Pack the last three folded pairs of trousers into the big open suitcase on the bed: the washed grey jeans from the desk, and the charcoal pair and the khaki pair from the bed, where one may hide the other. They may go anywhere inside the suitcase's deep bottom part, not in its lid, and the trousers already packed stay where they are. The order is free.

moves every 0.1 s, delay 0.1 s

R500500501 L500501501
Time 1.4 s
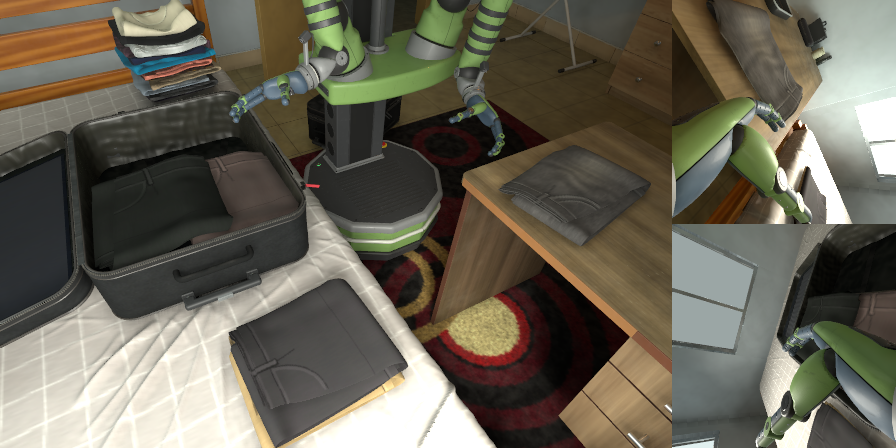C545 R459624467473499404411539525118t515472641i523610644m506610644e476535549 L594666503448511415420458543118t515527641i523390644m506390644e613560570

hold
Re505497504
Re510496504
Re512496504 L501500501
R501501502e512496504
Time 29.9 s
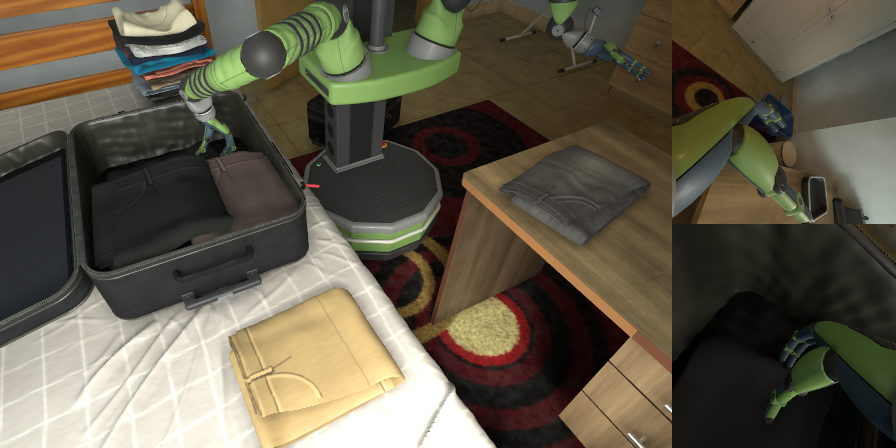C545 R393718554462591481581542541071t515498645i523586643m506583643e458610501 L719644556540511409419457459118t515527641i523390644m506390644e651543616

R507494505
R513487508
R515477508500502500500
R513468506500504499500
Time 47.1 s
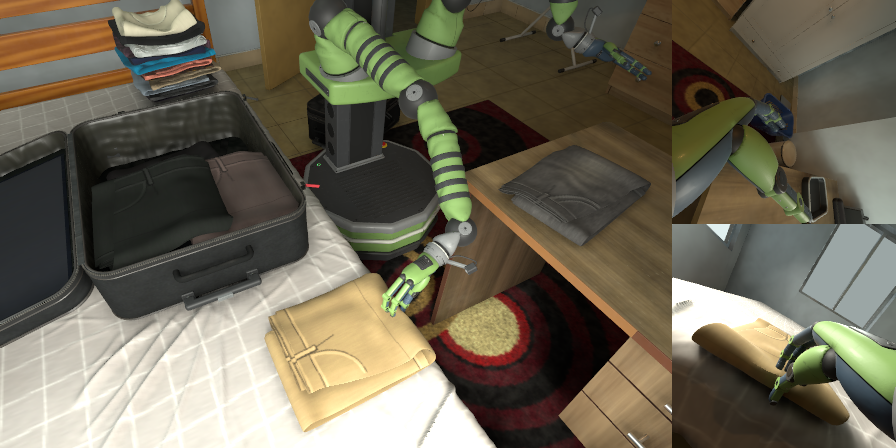C545 R539729406461586467428449453031t515520647i524565644m506567643e555649518 L719644556540511409419457459118t515527641i523390644m506390644e651542616

R496498498t500505500i500495500m500496501
R495499498t500505500i500495500m500496500
R495499498t500505500i500495500m500495500
R495499498t500505500i499495500m500495500
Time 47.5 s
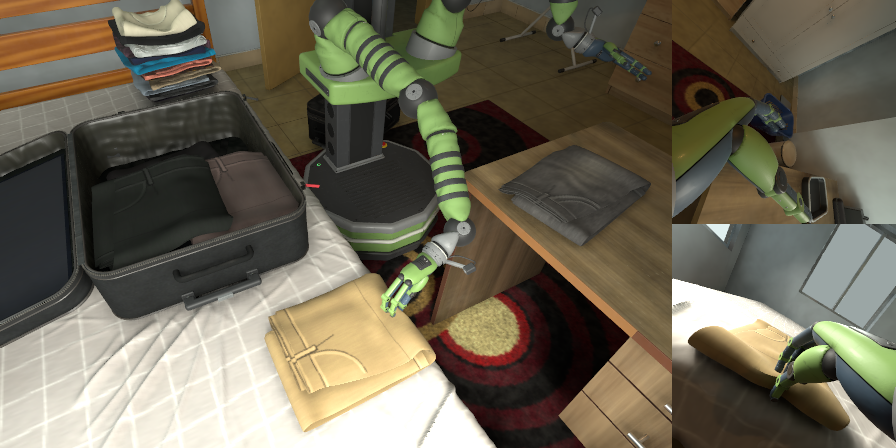C545 R538729405461586467428449453022t515524647i524560644m506562644e555648518 L719644556540511409419457459118t515527641i523390644m506390644e651542616

R496499498t500505500i499494500m500495500
R495499498i500494500m500495500
R495499498t499500500i500494500m500494500
Ri500493499m500494500
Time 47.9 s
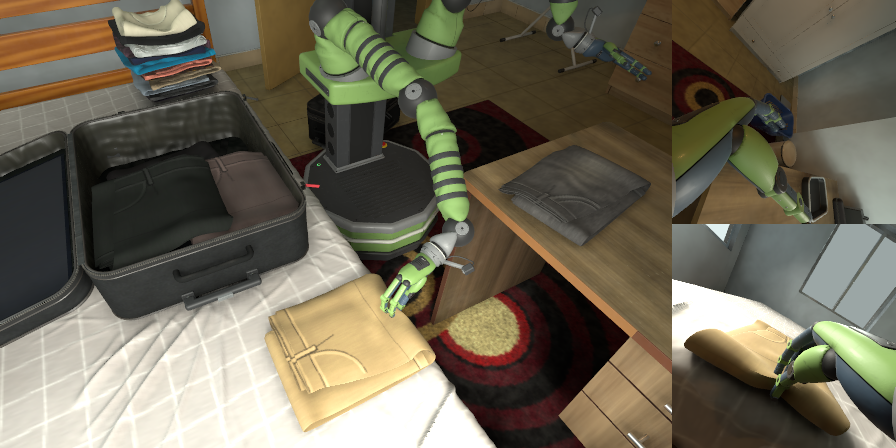C545 R537728405461586467428449453017t515524647i524554645m506557644e555647517 L719644556540511409419457460118t515527641i523390644m506390644e651542616

Ri500493499m500494499
Rt500501500i500493499m500494499
Rt500501500i499493499m500494499
Rt500501500i499499499m500494499
Rt500501500m500493499
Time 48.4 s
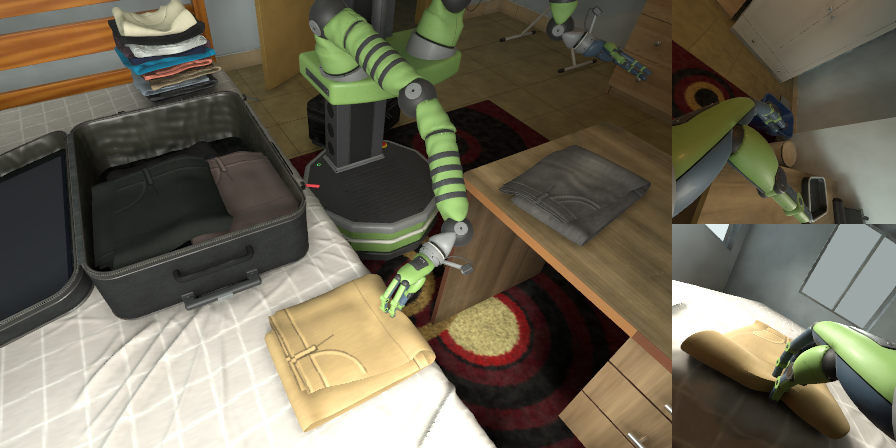C545 R536727404461586467428449453016t515519647i524549644m507551645e555647517 L719644556540511409419457460118t515527641i523390644m506390644e651542616

Rt500501500i499497499m499498499
Rt500511501i498491497m499495497
Rt501524500i497485494m499492495
Rt502534498i495481490m499489494
hold
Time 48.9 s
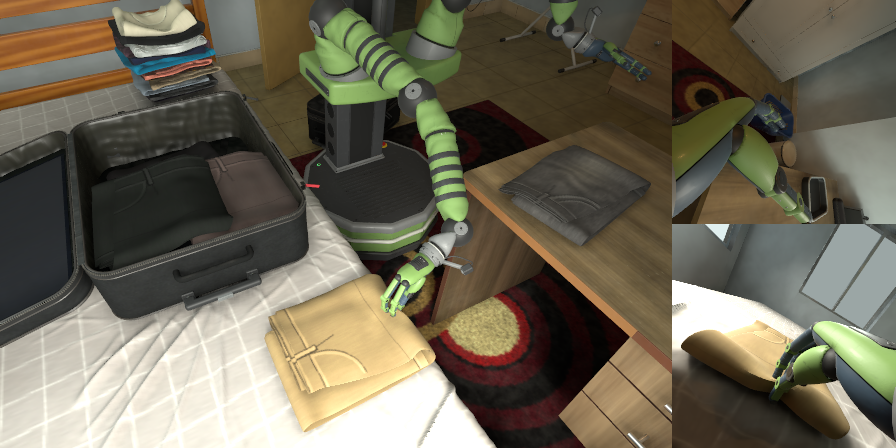C545 R536727404461586467428449453011t515522647i522547644m506549644e555647517 L719644556540511409419457460118t515527641i523390644m506390644e651542616

Rt502532497i497481490
R501502502
R506500505
R513500509500500500500
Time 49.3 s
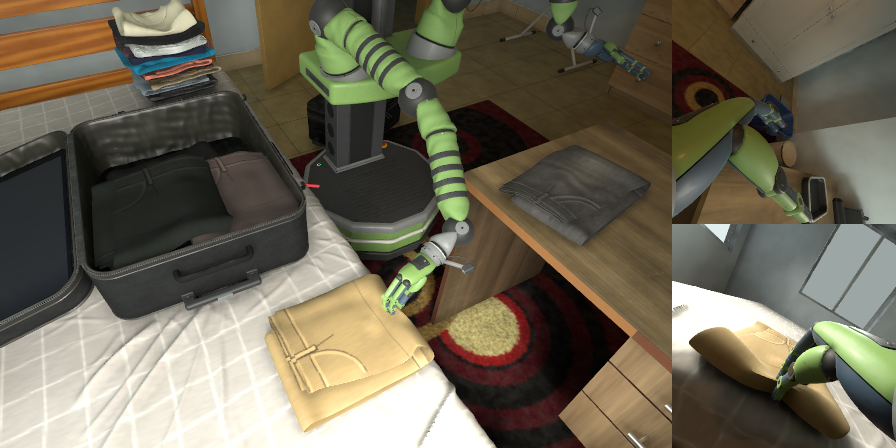C545 R537727405461586467428449453009t512524647i516547644m505549643e555647518 L719645556540511409419457460118t515527641i523390644m506390644e651542616

R519501512
R521502512i502480490
R522502511
R517501508t503522499i502485492m501495497
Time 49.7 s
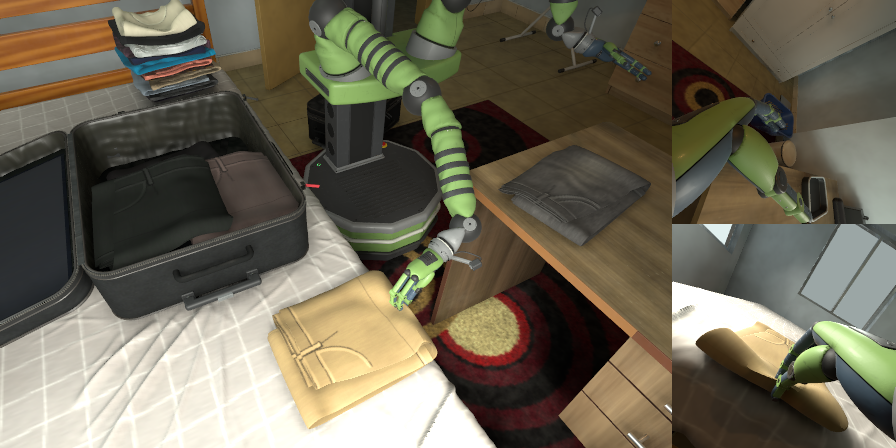C545 R543727408460585466429448453008t514525647i522547644m505549643e558647520 L719644556540511409419457460118t515527641i523390644m506390644e651542616

R511501505t501498501i501510499m501514500
Rt501475499i501527501m501526501
Rt501467497i500533501m500530501
Rt500471495i498526500m500521500
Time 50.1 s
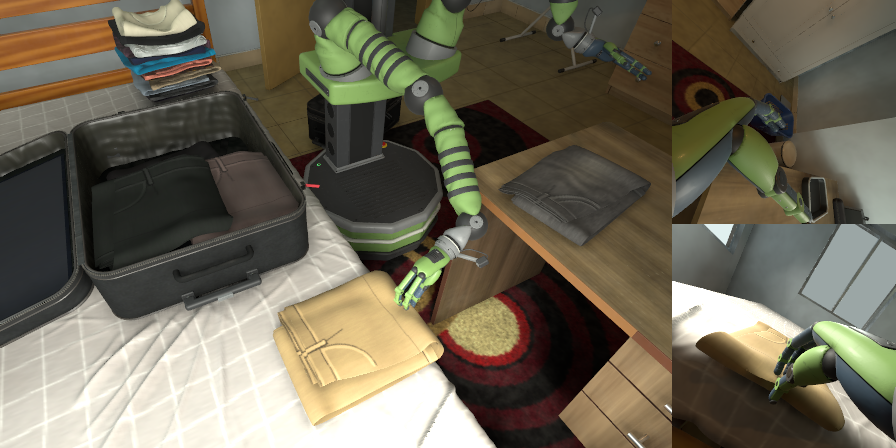C545 R546727410460586467429448453052t515505647i524571645m507574645e559647521 L719645556540511409419457459118t515527641i523390644m506390644e651542616

R499500500t500488497i499518499m500515499
hold
Ri500504500
Ri500501500
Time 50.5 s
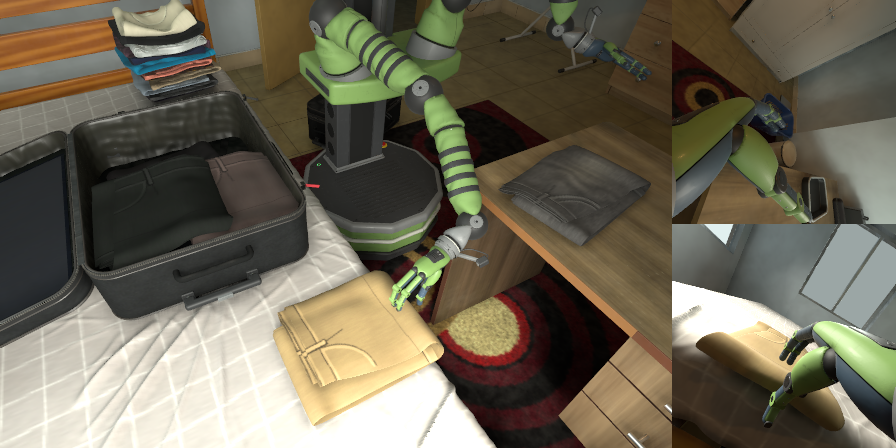C545 R546727410461586467428449453080t515493644i523588644m507589644e559647521 L719644556540511409419457460118t515527641i523390644m506390644e651542616

hold
R501506502
R502514503
R499520503
R493521499
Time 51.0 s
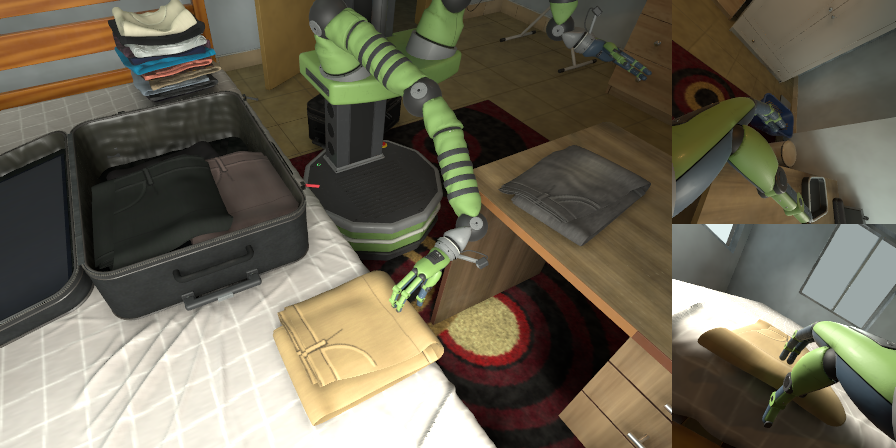C545 R547731410461586467428449453080t515493644i523588644m507589644e557650521 L719645556540511409419457460118t515527641i523390644m506390644e651542616

R491515497
R493508498
R497504500
hold
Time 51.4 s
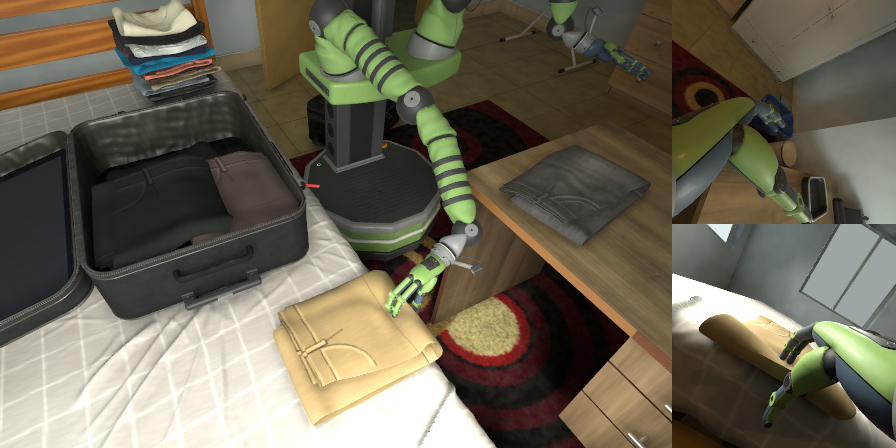C545 R545734410460585466429448453080t515493644i523589644m507589643e555654520 L719645556540511409419457459118t515527641i523390644m506390644e651542616

Rm499499501
Ri500499500
R498502500t500505501i500495500m499495500
R496501499m500495500
R495500498t500505501i500495500m500495500
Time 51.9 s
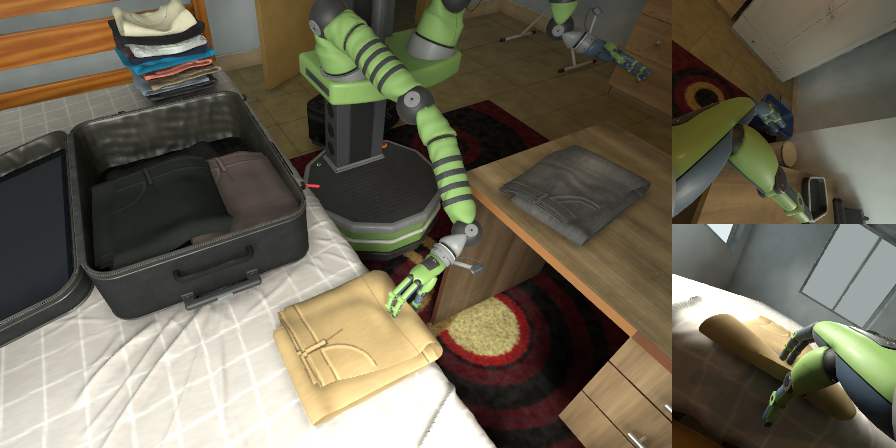C545 R544734409460585466429448453074t515497644i523586644m506586643e554654519 L719645556540511409419457460118t515527641i523390644m506390644e651542616

R495499498t500505501i500495500m500495500
R495499498t500505501i500495500m500495500
R494499498t500505500i500495500m500495500
R494499498t500504500i500495500m500495500
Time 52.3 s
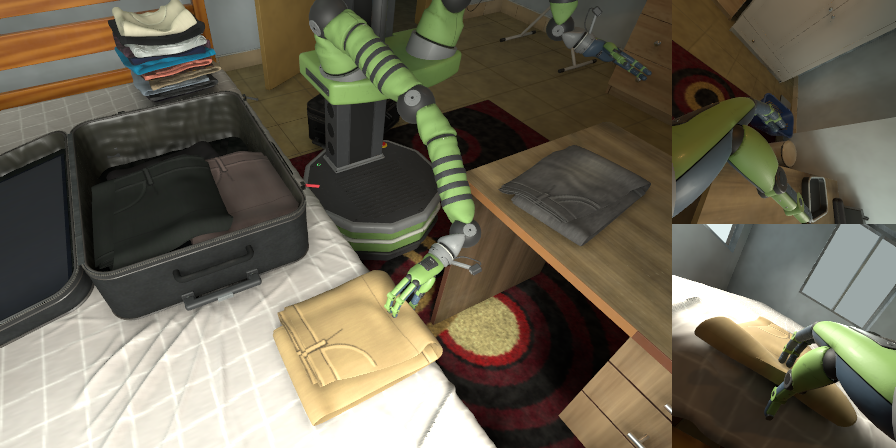C545 R543733408460585466429448453062t515503645i523580644m507580643e555652519 L719645556540511409419457460118t515527641i523390644m506390644e651542616

R494499497t500505500i500495500m500496500
R494498497t499505500i500495500m500496500
R494498497t499505501i500495501m500496501
R495498498t499505500i500496500m500496501
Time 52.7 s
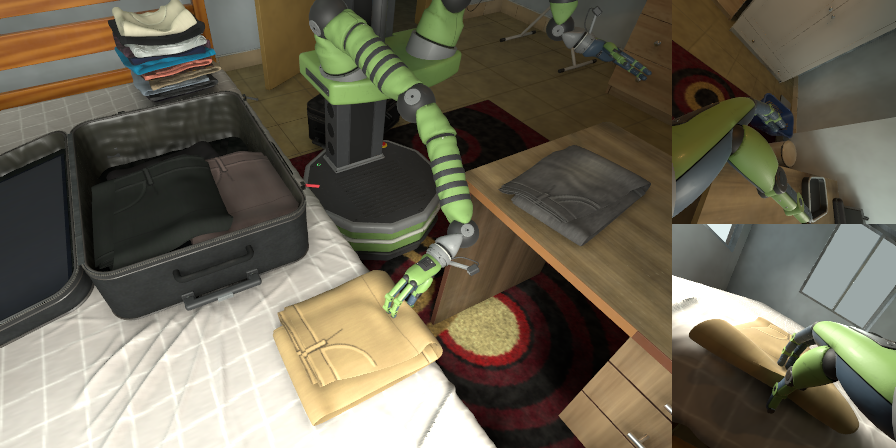C545 R541732407460586467429448453049t515510646i523574644m507574643e555651519 L719645556540511409419457460118t515527641i523390644m506390644e651542616

R495498498t500505500i500495500m500496501
R494498498i500494500m500495500
R494497497t500505500m500495500
R494498497t499500500i500494500m500495500
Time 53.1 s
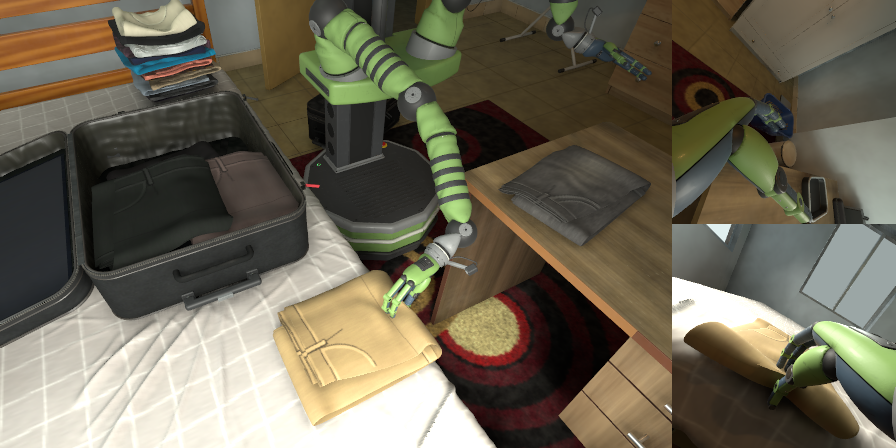C545 R540731407461586467428449453040t515514646i523569644m507569644e555650518 L719644556540511409419457460118t515527641i523390644m506390644e651542616

R494498497i500494500m500495500
R494498497t500499500i500494500m500494500
R494498497i500493499m500494499
R494498497t500501500i500493499m500494499
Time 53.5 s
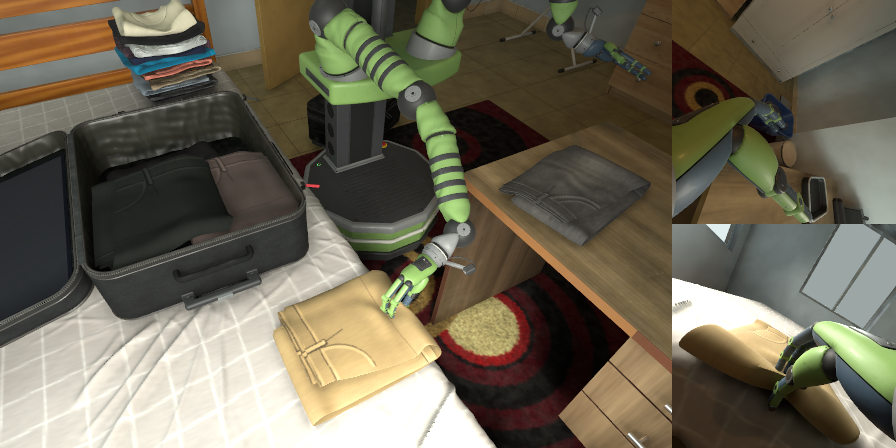C545 R538729405461586467428449453037t515511646i524563644m507563644e555649518 L719644556540511409419457460118t515527641i523390644m506390644e651542616

R494498497i500493499m500494499
R494497497t500501500i499494500m500495500
R494498497t500501500i499494499m500495500
R495499498i499493499m499495500
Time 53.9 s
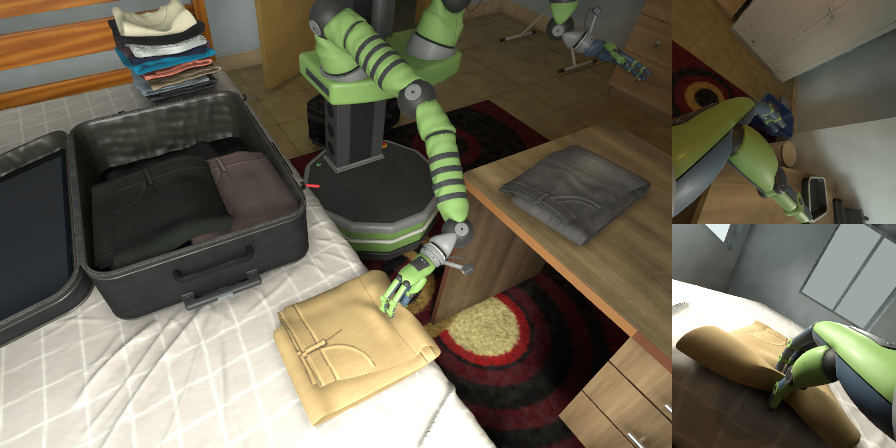C545 R537728404461586467428449453032t515510646i523558645m507558644e554648517 L719644556540511409419457460118t515527641i523390644m506390644e651542616

R496500499t500501500i500493499m499494500
Rt500501500m500494500
Ri500494499m500494499
Rt500501500i499493499m500493499
Rt500501500i499493499m500493499
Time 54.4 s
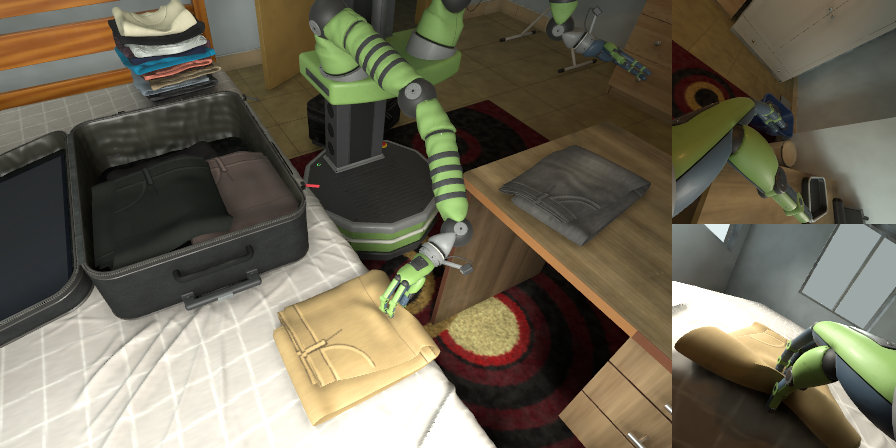C545 R536727404461586467428449453029t515509646i524552645m506552645e554647517 L719645556540511409419457460118t515527641i523390644m506390644e651542616

R497498499t500501500i499498499m500493499
R494488498t500505501i499495498m500496498
R490475496t500518502i497488495m499494496
R487462494t501530502i496483492m499491494
